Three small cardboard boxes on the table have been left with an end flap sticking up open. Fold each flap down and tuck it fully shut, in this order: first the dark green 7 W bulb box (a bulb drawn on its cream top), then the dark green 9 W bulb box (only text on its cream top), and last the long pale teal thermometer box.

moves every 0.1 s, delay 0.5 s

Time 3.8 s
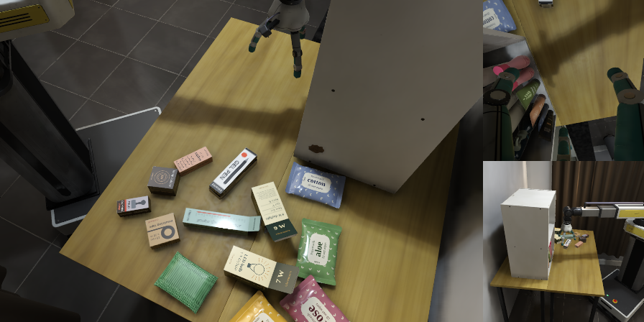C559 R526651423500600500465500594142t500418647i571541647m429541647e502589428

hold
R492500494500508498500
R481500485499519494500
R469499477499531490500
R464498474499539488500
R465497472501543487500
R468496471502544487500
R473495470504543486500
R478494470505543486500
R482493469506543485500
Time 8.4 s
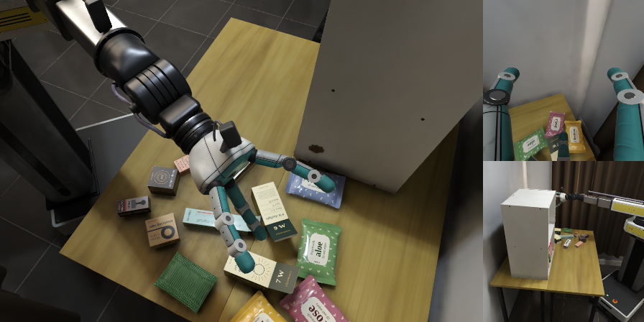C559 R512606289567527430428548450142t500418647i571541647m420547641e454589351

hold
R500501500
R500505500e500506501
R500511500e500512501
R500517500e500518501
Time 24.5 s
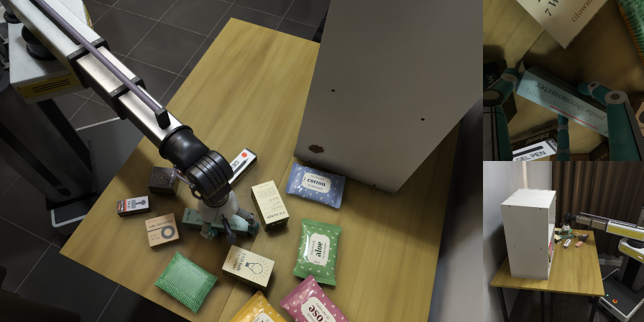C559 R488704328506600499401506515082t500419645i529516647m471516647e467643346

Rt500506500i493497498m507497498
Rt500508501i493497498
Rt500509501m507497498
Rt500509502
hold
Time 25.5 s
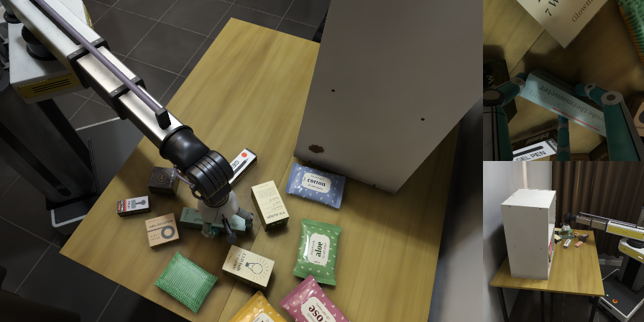C559 R488704328506600499401506515067t500434647i525515647m474515647e467643346

Ri504502500m495503500
Rt500497500i504502500
Rt500496499i504502499m496502499
Rt500496499i504502499m497502499
Rt500497500
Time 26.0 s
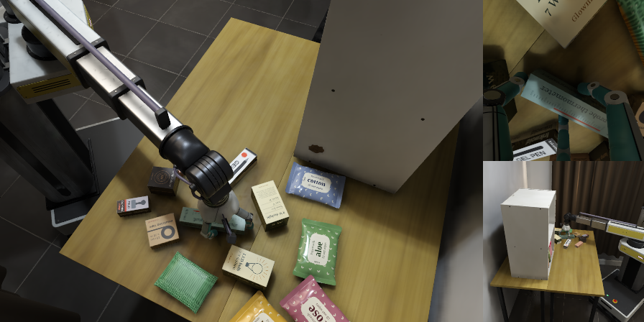C559 R488704328506600499401506515075t500431647i529517647m470517647e467643346

Rt500498500i502501500
Rt500498500
Rt500497499
hold
R500500500499500495500t500497500
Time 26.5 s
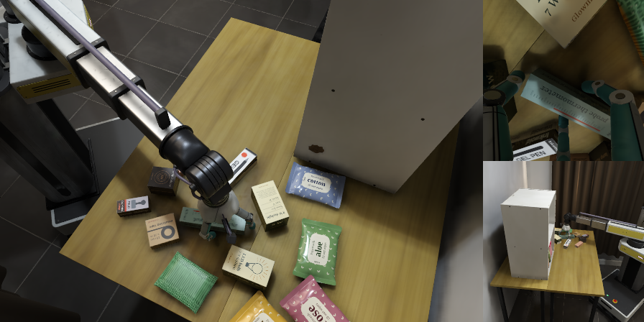C559 R488704328506600499401506515089t500426647i536521647m464521646e467643346

R499498500498500490500
R498495500498500485500t500498500
R500492500497500482500t500497499
R501490500497500481500
R502488500497500481500
R504486499497500481500
R507483499497500481500
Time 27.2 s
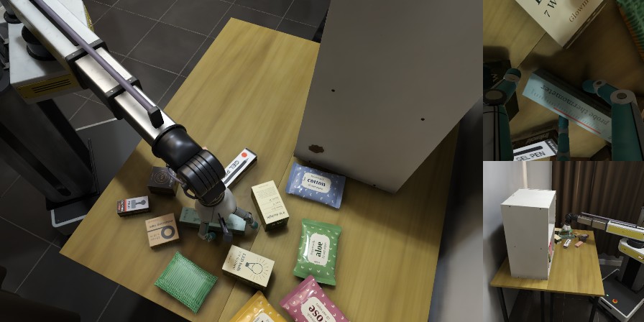C559 R488704328515599498402515514094t500420647i537521647m463522646e464643347

R511480499497500482500
R513478498497500482500
R515476498497500481500
R515474497497500481500
R516472497497500481500
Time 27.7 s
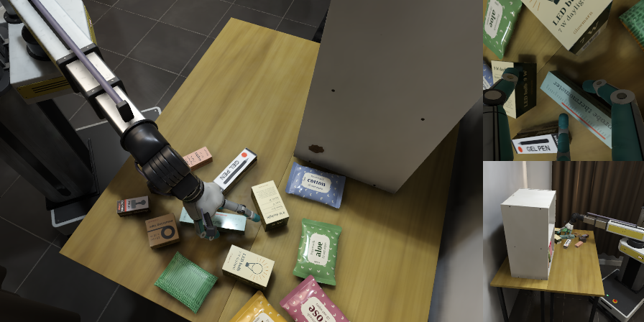C559 R490697328546589493412546513096t500418646i537521647m463522646e448643351

R516472497497500481500
R514475498497500484500
R510481499498500489500
R505488500499500494500
R502495500
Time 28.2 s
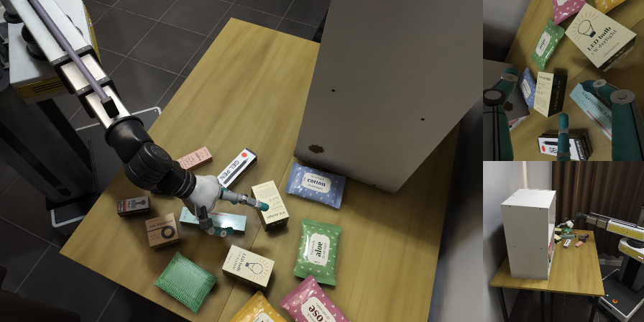C559 R498685327571569490432572510096t500418646i537521647m463522646e440643353

hold
hold
hold
hold
hold
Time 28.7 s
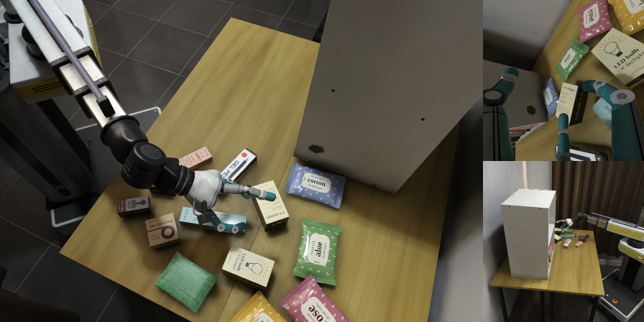C559 R503675326584553487448585508096t500418646i537521647m463522646e437643353

hold
hold
hold
hold
hold
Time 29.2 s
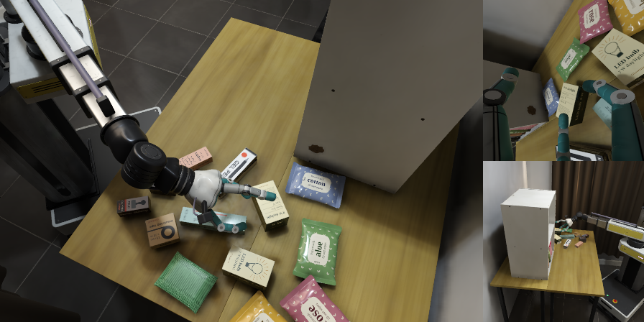C559 R504675326584553487448585508096t500418646i537521647m463522646e437643353

hold
hold
hold
hold
hold
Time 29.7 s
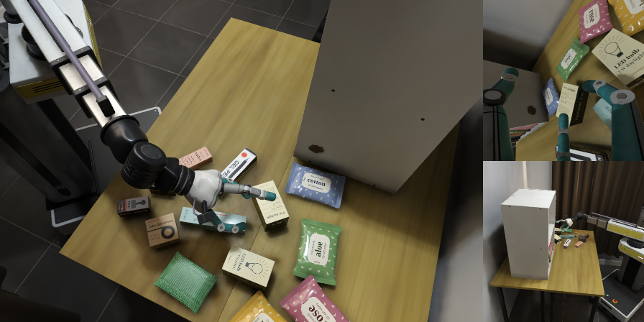C559 R504675326584553487448585508096t500418646i537521647m463522646e437643353

done
